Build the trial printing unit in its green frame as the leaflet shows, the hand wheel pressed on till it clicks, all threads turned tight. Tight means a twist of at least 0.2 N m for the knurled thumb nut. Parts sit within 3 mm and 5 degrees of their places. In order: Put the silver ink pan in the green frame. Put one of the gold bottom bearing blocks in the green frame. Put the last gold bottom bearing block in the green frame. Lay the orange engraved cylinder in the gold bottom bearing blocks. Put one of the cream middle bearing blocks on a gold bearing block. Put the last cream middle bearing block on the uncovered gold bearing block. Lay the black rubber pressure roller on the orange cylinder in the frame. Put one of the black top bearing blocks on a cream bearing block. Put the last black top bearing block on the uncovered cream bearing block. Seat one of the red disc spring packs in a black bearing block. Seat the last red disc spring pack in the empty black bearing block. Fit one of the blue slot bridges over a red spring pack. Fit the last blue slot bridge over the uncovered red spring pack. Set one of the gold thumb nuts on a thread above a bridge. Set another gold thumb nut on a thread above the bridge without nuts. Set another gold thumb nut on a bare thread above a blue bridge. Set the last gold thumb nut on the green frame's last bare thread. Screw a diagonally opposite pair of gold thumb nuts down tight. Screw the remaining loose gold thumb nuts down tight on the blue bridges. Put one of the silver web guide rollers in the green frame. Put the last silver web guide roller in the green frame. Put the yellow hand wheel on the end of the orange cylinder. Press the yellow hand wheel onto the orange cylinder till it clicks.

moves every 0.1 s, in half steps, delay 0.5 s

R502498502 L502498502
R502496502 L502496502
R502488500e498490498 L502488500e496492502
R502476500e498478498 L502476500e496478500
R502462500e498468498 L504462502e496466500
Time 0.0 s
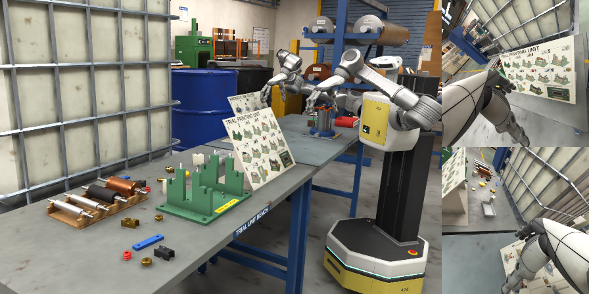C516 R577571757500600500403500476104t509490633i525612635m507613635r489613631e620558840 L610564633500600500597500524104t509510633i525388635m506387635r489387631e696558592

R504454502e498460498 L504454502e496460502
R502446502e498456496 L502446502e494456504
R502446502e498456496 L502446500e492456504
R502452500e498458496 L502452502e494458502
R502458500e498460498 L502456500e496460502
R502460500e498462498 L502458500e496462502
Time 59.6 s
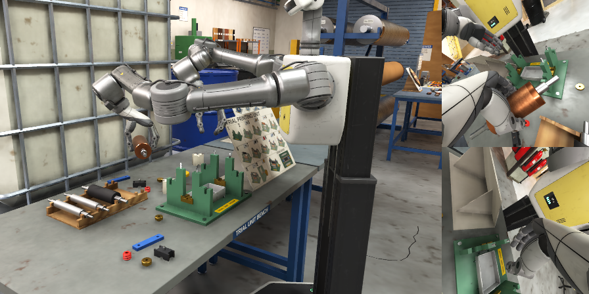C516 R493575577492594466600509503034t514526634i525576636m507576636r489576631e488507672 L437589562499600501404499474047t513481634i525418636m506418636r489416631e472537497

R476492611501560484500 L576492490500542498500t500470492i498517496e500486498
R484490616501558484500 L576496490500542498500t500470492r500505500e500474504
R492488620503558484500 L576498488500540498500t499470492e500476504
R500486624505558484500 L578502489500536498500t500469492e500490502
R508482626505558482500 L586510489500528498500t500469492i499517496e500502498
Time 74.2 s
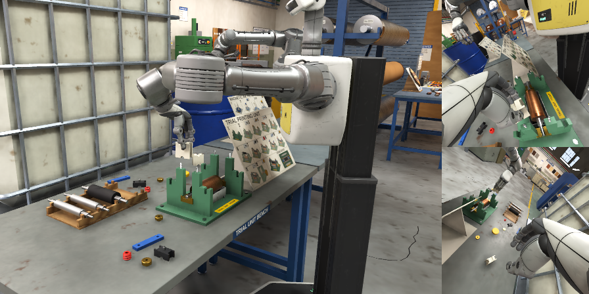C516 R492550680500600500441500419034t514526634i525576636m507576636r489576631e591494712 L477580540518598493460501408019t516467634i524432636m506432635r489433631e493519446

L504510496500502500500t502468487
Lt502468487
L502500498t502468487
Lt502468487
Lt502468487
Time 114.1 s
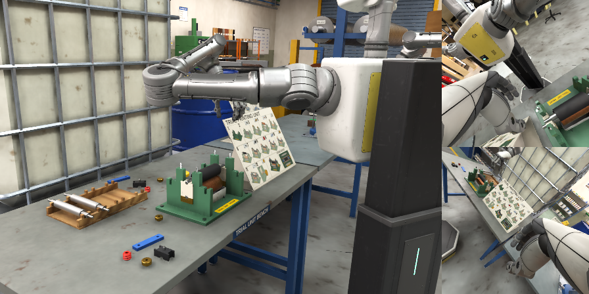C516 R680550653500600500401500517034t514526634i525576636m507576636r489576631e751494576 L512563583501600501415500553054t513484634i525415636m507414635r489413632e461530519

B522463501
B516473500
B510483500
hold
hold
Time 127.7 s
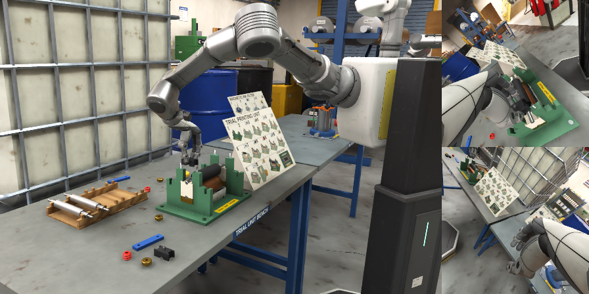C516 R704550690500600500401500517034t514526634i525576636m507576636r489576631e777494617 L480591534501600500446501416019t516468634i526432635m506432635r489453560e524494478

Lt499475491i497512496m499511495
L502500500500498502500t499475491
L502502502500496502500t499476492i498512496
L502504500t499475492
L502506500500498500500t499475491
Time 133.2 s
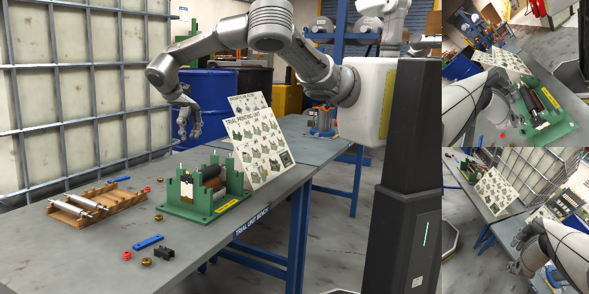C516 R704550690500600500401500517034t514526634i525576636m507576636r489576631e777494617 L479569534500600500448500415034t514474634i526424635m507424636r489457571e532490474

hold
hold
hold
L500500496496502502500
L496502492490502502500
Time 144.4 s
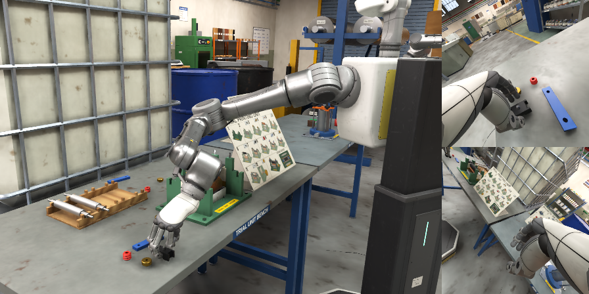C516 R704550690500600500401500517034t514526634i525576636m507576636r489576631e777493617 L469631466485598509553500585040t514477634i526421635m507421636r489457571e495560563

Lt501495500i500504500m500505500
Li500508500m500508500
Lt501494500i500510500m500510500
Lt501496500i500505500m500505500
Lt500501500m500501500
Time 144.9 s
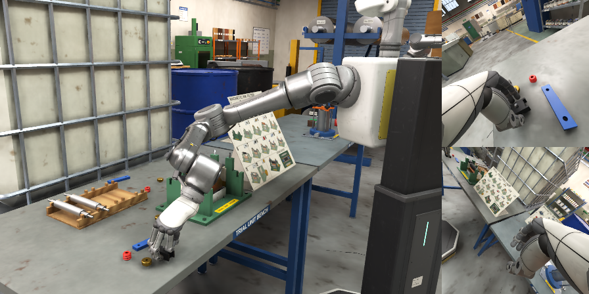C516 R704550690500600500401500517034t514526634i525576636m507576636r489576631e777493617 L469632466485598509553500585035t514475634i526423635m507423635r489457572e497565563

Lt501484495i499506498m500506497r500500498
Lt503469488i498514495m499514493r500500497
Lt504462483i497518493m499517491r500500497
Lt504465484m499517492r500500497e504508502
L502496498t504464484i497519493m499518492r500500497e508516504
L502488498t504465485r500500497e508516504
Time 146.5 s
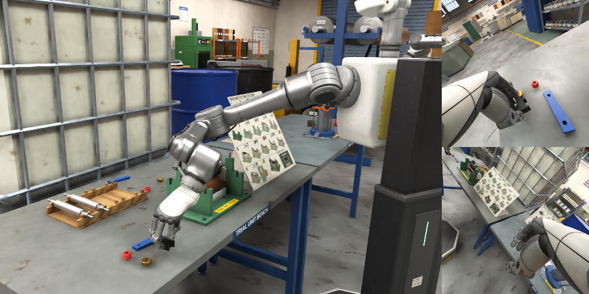C516 R704550690500600500401500517034t514526634i525576636m507576636r489576631e777493617 L469624466485598509553500585019t516467634i526432635m507432635r489456563e497566565

L500480498496500504500t502475491m499513494
L500462498492500510500t502474491i498513496
L500430496485500520500t502474491
L500402492479500525500t502473490
L498380488473502531500t502473490e501486526
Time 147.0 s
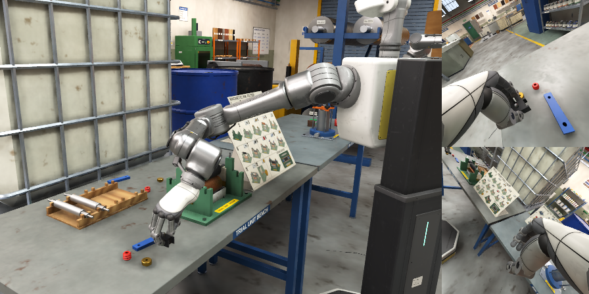C516 R704550690500600500401500517034t514526634i525576636m507576636r489576631e777493617 L469622466485598509553500585019t516467634i526432635m507432635r489454560e497565565

L496372488469506533500t502473490e503492520
L492366486469508533500t502474490
L490364486469510533500t502474490
L490366490469512531500t502474491
L492366496467514531500t502474491e500508490
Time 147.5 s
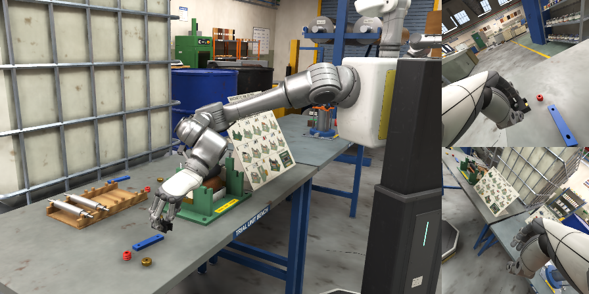C516 R704550690500600500401500517034t514526634i525576636m507576636r489576631e777493617 L468609465474596499552515584019t516467634i526432635m507432635r489454560e497563569

L492366502467516529500t502474491e499506484
L492366506467518527500t502474491e497506476
L492368512467522525500t502474491e493502472
L491368520467524525500t502475491m499512495e491498470
L491368528467524523500t502475491e491496468
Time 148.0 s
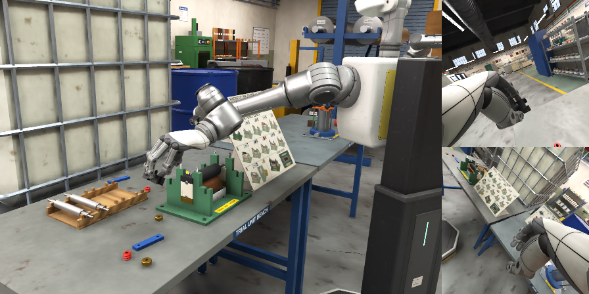C516 R704550690500600500401500517034t514526634i525576636m507576636r489576631e777493617 L465575461447582478549551571019t516467634i526432635m507432635r489454560e498563571

L493370538467526521500t502475491i498512496e491498466
L493374546465528519500t502475491e489492468
L494378554465530517500t502474491e489488464
L494384564465530515500t502474491e489482470
L496390574464532513500t502474491
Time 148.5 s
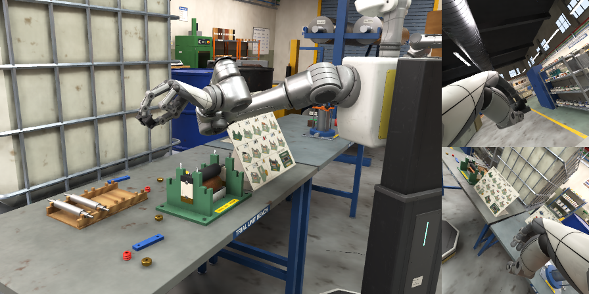C516 R704550690500600500401500517034t514526634i525576636m507576636r489576631e777493617 L462540464427559467543578545019t516468634i526432635m507432635r489454560e496563565

L497398584464534511500t502474491
L499406592464538509500t502475491
L499418602462540507500t502475491
L500428610462540505500t502475491e493476484
L504444616462542501500t502474491
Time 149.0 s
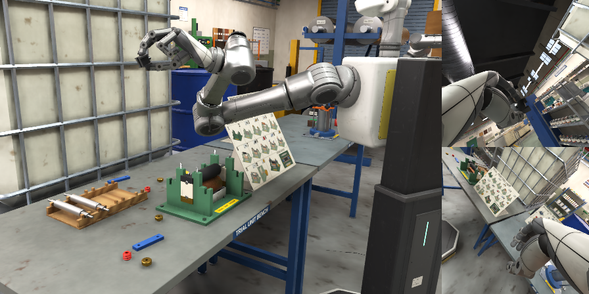C516 R704550690500600500401500517034t514526634i525576636m507576636r489576631e777493617 L459508477412538472537592509019t516468634i526432635m507432635r489454560e494560557

L508458622460544499500t502474491e499500460
L512476624458544495500t502474491e509532420
L516492623458544491500t502474491e518540391
L520512619460546487500t502474491e524534385
L524528617460546485500t502475491e528524383
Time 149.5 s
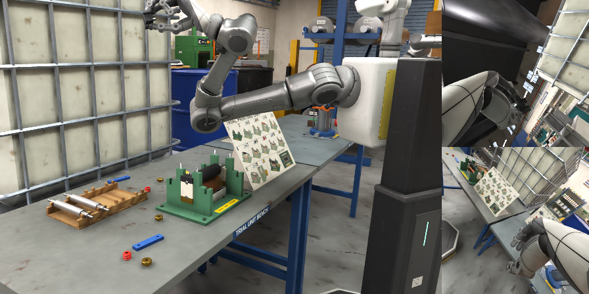C516 R704550690500600500401500517034t514526634i525576636m507576636r489576631e777493617 L459485503404525490527591468019t516468634i526432635m507432635r489454560e491555550

L530546611461546481500t502475491e534514377
L535558603461546479500t502475491e531500395
L541570591463544475500t502474491e529494413
L545580582463542471500t502474491e520490441
L548588568465540469500t502474491e517492455
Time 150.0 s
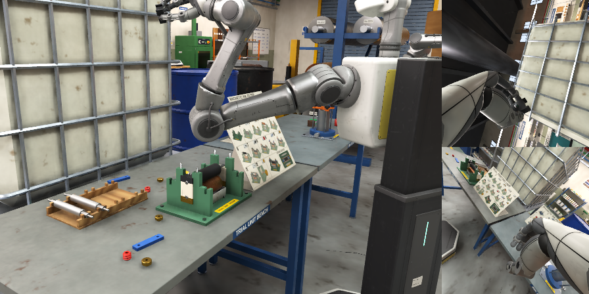C516 R704550690500600500401500517034t514526634i525576636m507576636r489576631e777493617 L462480536407532515513571430019t516468634i526432635m507432635r489454560e494560530

L550596558465540467500t502474491e520492453
L554604548465538463500t502474491e517498463
L557606538465536461500t502475491e519494459
L557610528467534461500t502475491e523496457
L555614520467532459500t502475491e521502465
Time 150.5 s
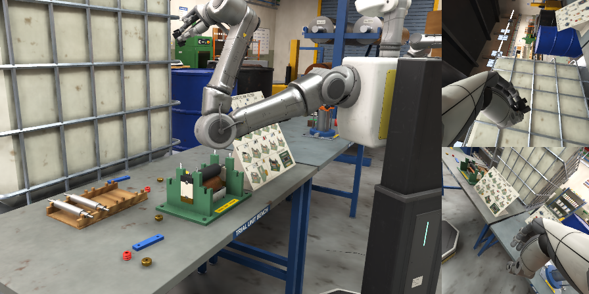C516 R704550690500600500401500517034t514526634i525576636m507576636r489576631e777493617 L473497563424557531494541409019t516468634i526432635m507432635r489454560e501560506

L552618512469528459500t502474491
L548620510469526459500t502474491
L544624505471522459500t502474491
L538626503473520461500t502474491
L530626499477516463500t502475491
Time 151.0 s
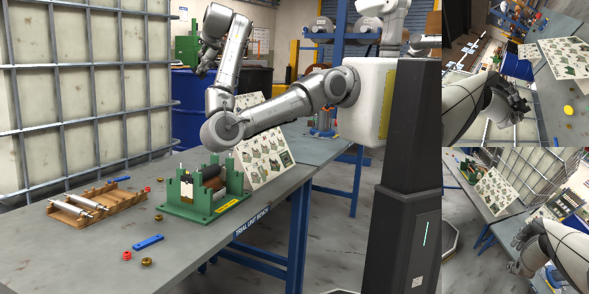C516 R704550690500600500401500517034t514526634i525576636m507576636r489576631e777493617 L488525575456585527472516405019t516468634i526432635m507432635r489454560e506559495

L522624499479514467500t502475491
L514614498483510473500t502475491
L508600500489508480500t502474491
L506580500492504488500t502474491i497513495
L504560498496502494500t502474491e518530503
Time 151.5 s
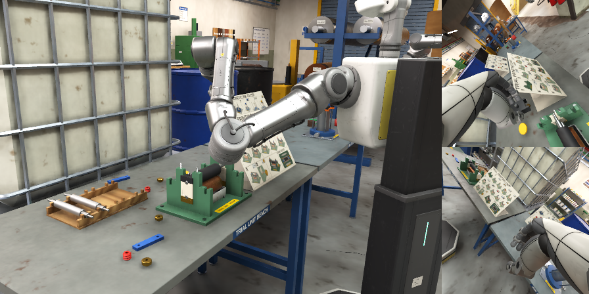C516 R704550690500600500401500517034t514526634i525576636m507576636r489576631e777494617 L501558577493599507455503411019t516468634i526432635m507432635r489454560e511565491

L502538498t502474491
L502520498t502474490
Lt503473490i498514495m499513495
L500500498t503472489
Lt503471489
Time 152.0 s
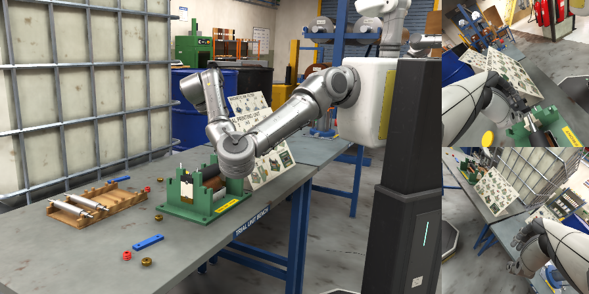C516 R704550690500600500401500517034t514526634i525576636m507576636r489576631e777494617 L505586577515599493447502415019t516468634i526432635m507432635r489454560e516574490

Lt503472489
Lt502472489
L502500500498502500500t502472490
L504502500498504502500t502473490
L502506500t502473490
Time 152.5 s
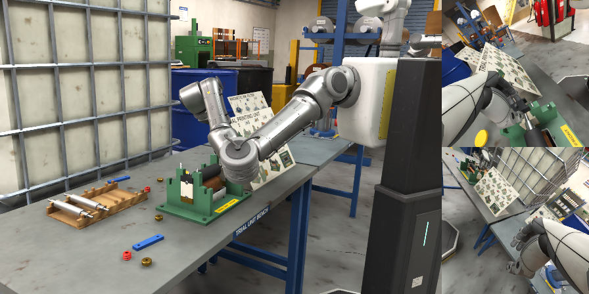C516 R704550690500600500401500517034t514526634i525576636m507576636r489576631e777493617 L506592576516598492447502415019t516468634i525432635m507432635r489454560e518577490

L502508498t502473490
L502508498t502474490
L502506498t502474491i499513496
L500508498t502474491
L500508498t501474491
L502506498t501475491m499512495
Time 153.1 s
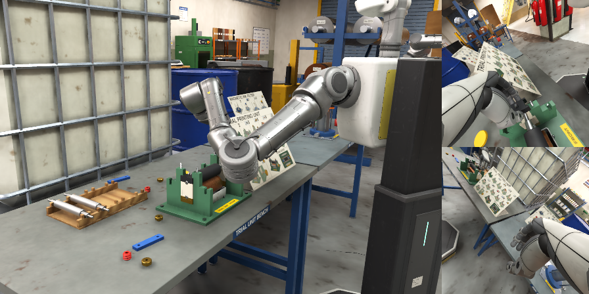C516 R704550690500600500401500517034t514526634i525576636m507576636r489576631e777493617 L506593577515599491446501416019t516467634i525432635m507432635r489454560e517577490

L502504498t501475491
Lt501476492i498512496
L500500498t501476492
Lt501476492
Lt501475491
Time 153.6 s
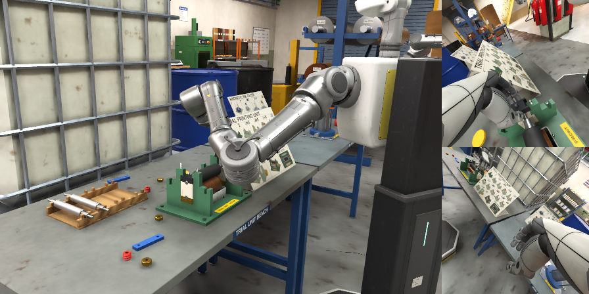C516 R704550690500600500401500517034t514526634i525576636m507576636r489576631e777493617 L506596577515599491446501416019t516468634i526432635m507432635r489454560e518578490

L502500498t501475491
L502508498t501475491m500512495
L502520498t501475491i498513496
L500530498t501474491
L500532498t501474491
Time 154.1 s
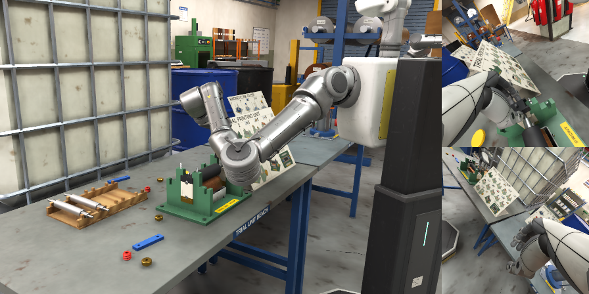C516 R704550690500600500401500517034t514526634i525576636m507576636r489576631e777493617 L506597577515599491446501416020t516468634i526432635m506432635r489454560e519579490

L502524498t501475491
L502514498t501481494i498510497m499509496
L502508498t500493498i499503499m500503499
Lt500501500i500499500m500499500
hold
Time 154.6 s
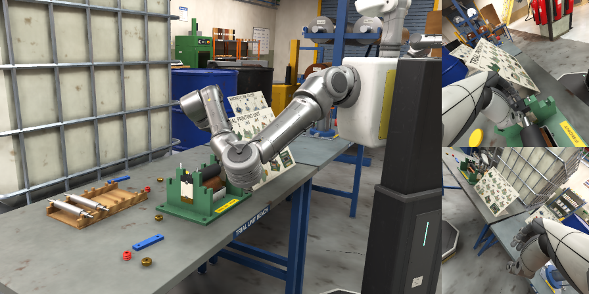C516 R704550690500600500401500517034t514526634i525576636m507576636r489576631e777493617 L506601577515599491446501416019t516468634i526432635m507432635r489454560e520581490

Li500499500m500499500
Lt500501500i500499500m500499500
Lt500503500i500497500m500497500
Lt499506500i500494500m500494500r501503504
Lt499506500r501503509
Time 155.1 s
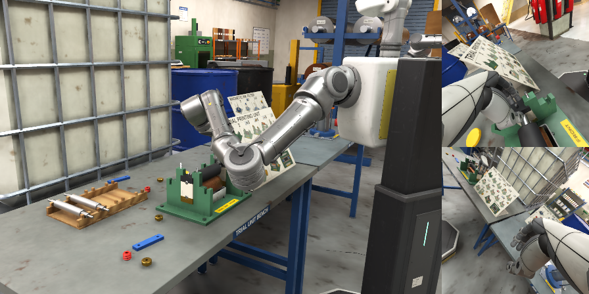C516 R705550690500600500401500517034t514526634i525576636m507576636r489576631e777493617 L506604577514599491446500416021t515469634i526431635m507431635r488453559e521582490

Lt499506500r501502508
Lt500501500r500501513
L502496494t500499500r500501512
L502482494r500500512
L502458498r500499510
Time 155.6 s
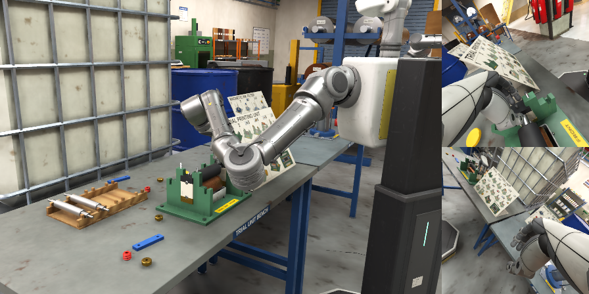C516 R705550690500600500401500517034t514526634i525576636m507576636r489576631e777493617 L506604577514599492446500416030t515473634i526426636m507426635r489454559e521582490

L498436504r500499507
L485432516r500500498e461468525
L469448529t500502500i500498500m500498500r500501495e457472537
L442478548r500501494e452478554
L418508559500498502500e452484566
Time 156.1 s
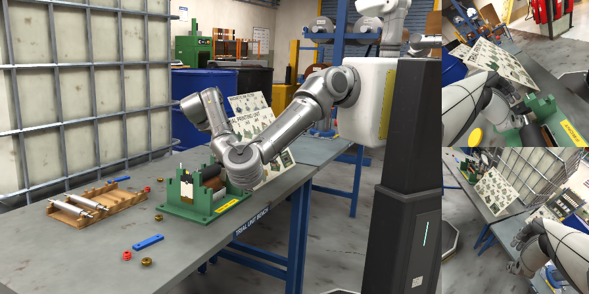C516 R704550690500600500401500517034t514526634i525576636m507576636r489576631e777493617 L506601577514599491446501416035t514475634i526424636m507424635r489457574e521581490

L400530559502494504500r500500499
L390542548504490506500
L385548530504488508500
L382552512504486510500
L380554494506486512500
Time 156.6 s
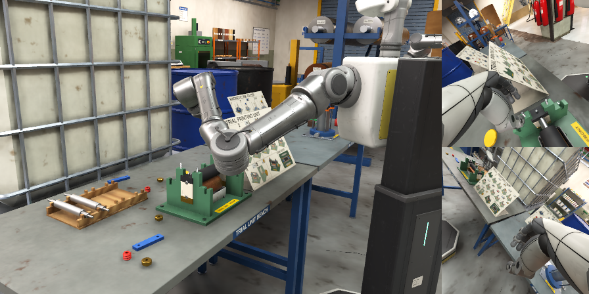C516 R704550690500600500401500517034t514526634i525576636m507576636r489576631e777493617 L497589585515598491446500416038t514476634i526423636m507423635r489457572e511574497

L383556478506484512500
L387556458504484512500
L396556445504484512500
L410552439504482514500
L428546442502482514500
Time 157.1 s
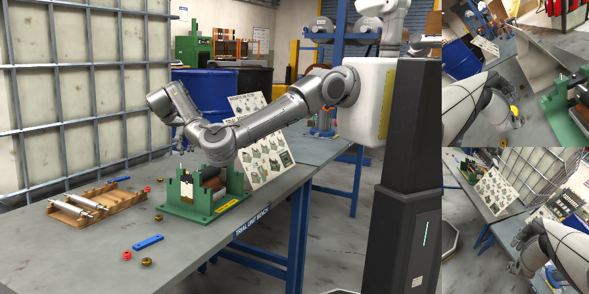C516 R704550690500600500401500517034t514526634i525576636m507576636r489576631e777493617 L468601594512599494454500411038t514476634i526422636m507422636r489457572e503573512

L453534454500486512500
L475522471500490508500
L490510486
hold
hold
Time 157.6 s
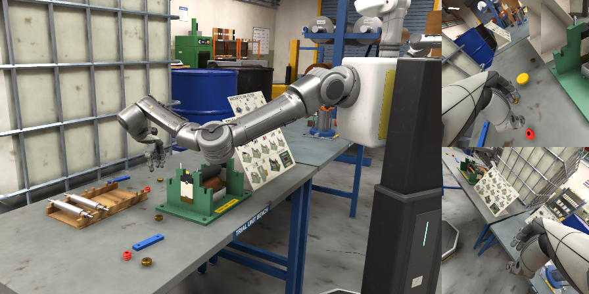C516 R704550690500600500401500517034t514526634i525576636m507576636r489576631e777493617 L441615584505600499467501406038t514476634i526422636m507422636r489457572e501572518

L502498498500500502500
hold
hold
L500510498
L500522498
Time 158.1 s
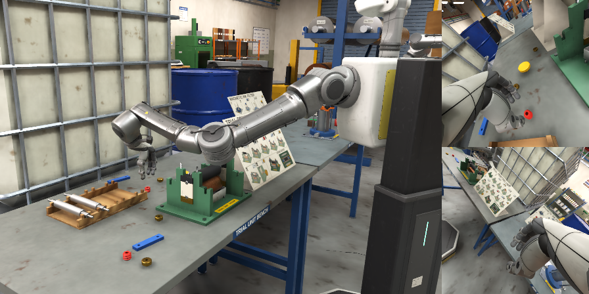C516 R704550690500600500401500517034t514526634i525576636m507576636r489576631e777493617 L436619579501600500472500404038t514476634i526422636m507422636r489457572e502573516

L502536498
L502544498
L502546498
L502540498t500499500i500502500m500502500
L502528500i499501500m500501500
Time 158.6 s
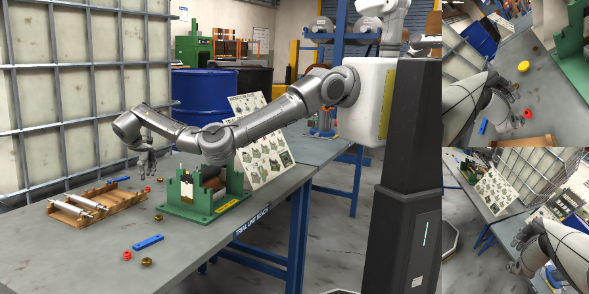C516 R704550690500600500401500517034t514526634i525576636m507576636r489576631e777493617 L436621578500600500472500404038t514476634i526422636m507422636r489457572e502573516

L502516498t501491499i499505499m500505499r500500498
Lt500499500i500502500m500502500r500500499
L502500498t500498500
Lt500491498i500505499m500505498r500499499
Lt500501500i500501500m500501500r500500501
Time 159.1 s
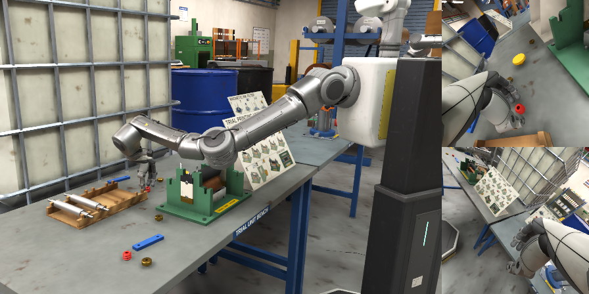C516 R704550690500600500401500517034t514526634i525576636m507576636r489576631e777493617 L436632578500600500472500404037t514476634i526423636m507423635r489457572e503577519

Lt500499501i500504500m500504500
Lt500499501i500505500m500505501
Lt501493501i500509500m500510500
Lt502490500i500504500m500505500
Lt501496500i500504500m500505500
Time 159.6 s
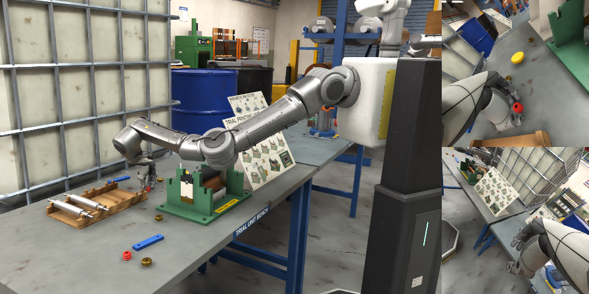C516 R704550690500600500401500517034t514526634i525576636m507576636r489576631e777493617 L436633578500600500472500404024t516469633i526428635m507428634r489456570e504578519

Lt501492497i499503499m500504498
Lt502477491i498512496m499512494r500500497
Lt504463482i497518492m499518490
Lt504463482i497519492m499518490r500500497
Lt504462481i496520491m498519490r500500497
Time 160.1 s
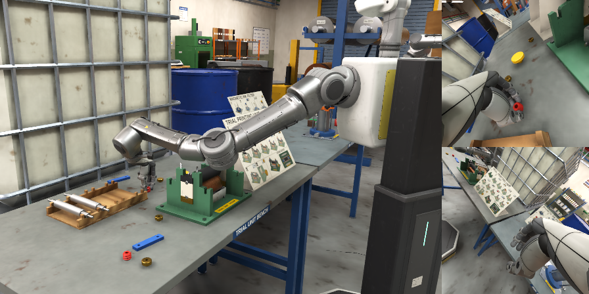C516 R704550690500600500401500517034t514526634i525576636m507576636r489576631e777493617 L436633578500600500472500404015t516466635i526434635m507435636r489457571e504578519

Lt504464482i495522491m497516492r500500497
L500492498t503470485i493530487m500500502r500500497
L500486498t501477490i495528489m501499502r500500497
L502472500t501480491i494525491m501499501r500499497
L502458498t500486495i492520493m501498501r500499497
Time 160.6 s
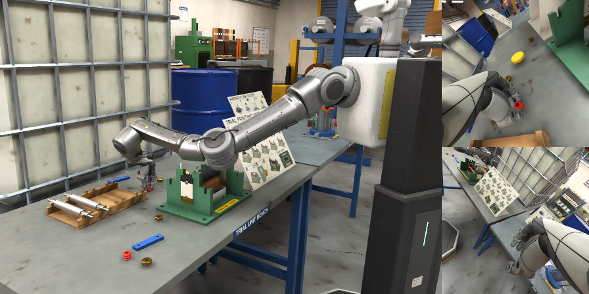C516 R704550690500600500401500517034t514526634i525576636m507576636r489576631e777493617 L436633578500600500472500404005t517460632i527433636m508444631r489457568e504578519

L502454498t499494498i494516495m501494503r500499497
L502462500t499501500i497513496m501490505r500499497
L502476500t499499500
Lt500496499i498515495m500494503r500499499
Lt500490497i498514495m500501499r500498500
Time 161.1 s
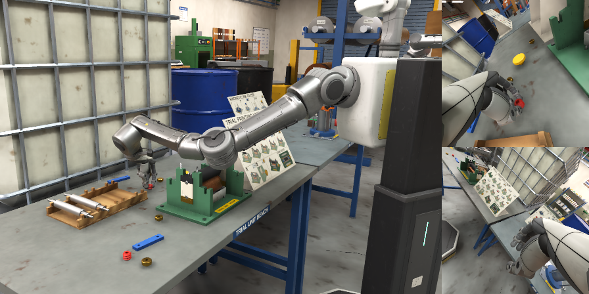C516 R704550690500600500401500517034t514526634i525576636m507576636r489576631e777493617 L436630578500600499472499404000t518457632i528430637m506451628r489456563e503577519

Lt501486496i498513496m499506497
Lt501484495m500507496
L506492496t502482494i497514496
L510482490t502482494m500504498
L523466477t501483494i497515495
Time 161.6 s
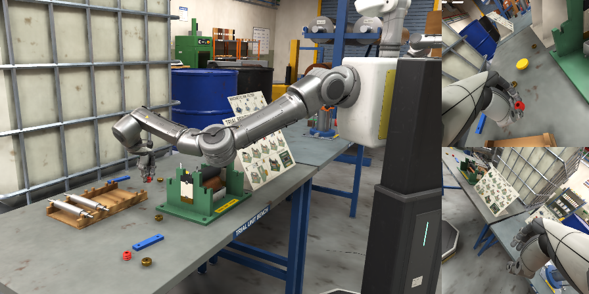C516 R704550690500600500401500517034t514526634i525576636m507576636r489576631e777493617 L436623578500600499472499404009t516463634i526434635m506443632r489455560e503574517

L539448461t501484495m499502499
L556430444502502498500t501484495
L568420430502506498500t501484495
L577418422500510498500t501484495i496514495
L581420421498514496500t501486496i496513496m500500501
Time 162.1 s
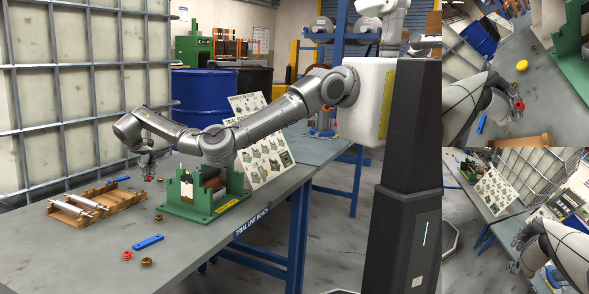C516 R704550690500600500401500517034t514526634i525576636m507576636r489576631e777493617 L437621577500600500473500404006t516463634i527434636m506448630r489453560e503574515

L583424419498516494500t501487496
L585428415498518494500t501488497i497513496e545468421
L583438415498518496500t500490497i498512496m501499500e547456419
L581452419498520494500t500492497e549446422
L568478432498520494500t500493498i498511496m501497501e542452437
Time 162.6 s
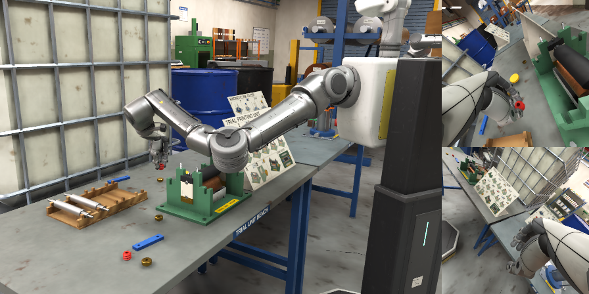C516 R704550690500600500401500517034t514526634i525576636m507576636r489576631e777493617 L452603561499600500468500405005t516462634i527434636m506449629r489453560e511571495

L550506452498518494500t500494498i498510497m500497502e533476459
L531528469500514496500t500492498i497511496
L515540484500508496500t500490497m500499501
L506538494t501490497
L502526498t501490497m500501499
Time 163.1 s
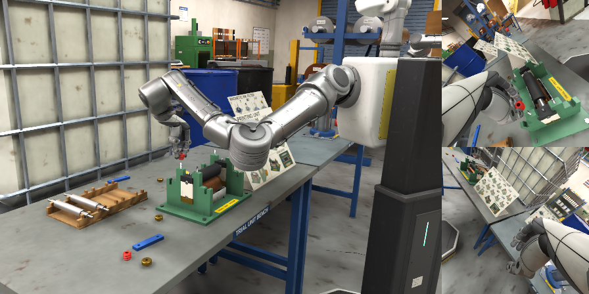C516 R704550690500600500401500517034t514526634i525576636m507576636r489576631e777493617 L473588540501600499454499411006t516463634i527434636m506449630r489453560e523562474

L502514498t501489497i498512496
Lt501489497
Lt501488497
Lt501488497
Lt501488496
